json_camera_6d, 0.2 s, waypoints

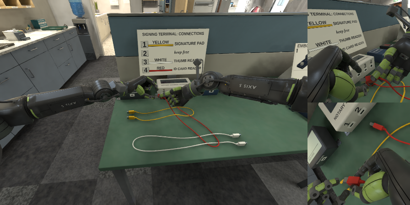R 41 -25 568, -97 18 18, 23 29 93, 6, tips 15 31 124, 16 58 125, 7 45 62, -10 43 56, -22 42 50. L 2 -45 556, 73 46 51, -37 89 -27, 16, tips 15 -25 125, 15 -69 126, 7 -44 73, -10 -40 66, -22 -39 59. Base. Head 5 39. Camera 452, 0 -78 -63
{"right": {"position": [0.041, -0.025, 0.568], "rotation": [-0.112, -0.940, 0.324, 0.226, 0.293, 0.929], "gripper": 0.006, "thumb": [0.015, 0.031, 0.124], "index": [0.016, 0.058, 0.125], "middle": [0.007, 0.045, 0.062], "ring": [-0.010, 0.043, 0.056], "little": [-0.022, 0.042, 0.050]}, "left": {"position": [0.002, -0.045, 0.556], "rotation": [0.575, -0.003, -0.818, -0.374, 0.888, -0.266], "gripper": 0.016, "thumb": [0.015, -0.025, 0.125], "index": [0.015, -0.069, 0.126], "middle": [0.007, -0.044, 0.073], "ring": [-0.010, -0.040, 0.066], "little": [-0.022, -0.039, 0.059]}, "base": [0.000, 0.000, 0.000], "head": [0.093, 0.681]}

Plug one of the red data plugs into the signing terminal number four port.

{"right": {"position": [0.049, -0.026, 0.571], "rotation": [-0.096, -0.947, 0.307, 0.296, 0.268, 0.917], "gripper": 0.000, "thumb": [0.016, 0.043, 0.121], "index": [0.018, 0.045, 0.121], "middle": [0.007, 0.045, 0.062], "ring": [-0.010, 0.042, 0.056], "little": [-0.022, 0.042, 0.050]}, "left": {"position": [-0.023, -0.060, 0.539], "rotation": [0.575, -0.003, -0.818, -0.375, 0.888, -0.266], "gripper": 0.016, "thumb": [0.016, -0.025, 0.125], "index": [0.015, -0.069, 0.126], "middle": [0.007, -0.043, 0.074], "ring": [-0.010, -0.040, 0.066], "little": [-0.021, -0.039, 0.060]}, "base": [0.000, 0.000, 0.000], "head": [0.092, 0.681]}
